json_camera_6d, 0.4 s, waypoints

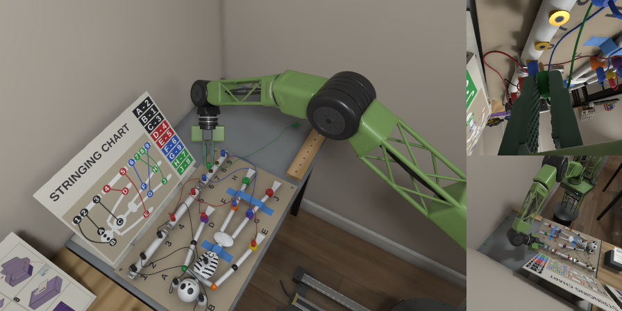R -83 38 1113, -1 99 14, 100 1 -1, 12. Base. Camera 979, 0 -60 -80
{"arm": {"position": [-0.083, 0.038, 1.113], "rotation": [0.010, -0.138, 0.990, 1.000, 0.008, -0.009], "gripper": 0.012}, "base": [0.000, 0.000, 0.000]}

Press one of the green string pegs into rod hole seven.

{"arm": {"position": [-0.079, 0.042, 1.125], "rotation": [0.010, -0.138, 0.990, 1.000, 0.008, -0.009], "gripper": 0.000}, "base": [0.000, 0.000, 0.000]}
